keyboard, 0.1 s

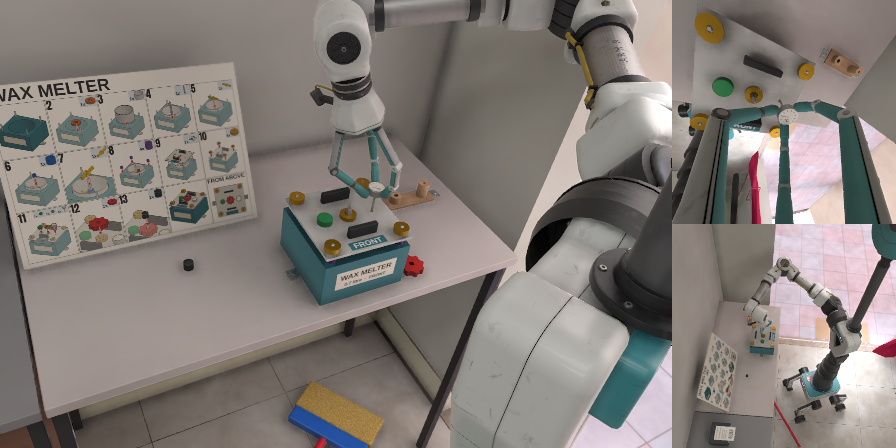R 142 592 817, 32 94 9, 88 -33 34, 26, tips 0 -15 198, 20 11 199, -17 11 199. Base. Camera 753, 8 64 77, 99 -13 0

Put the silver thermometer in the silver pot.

> f2 k1 x15
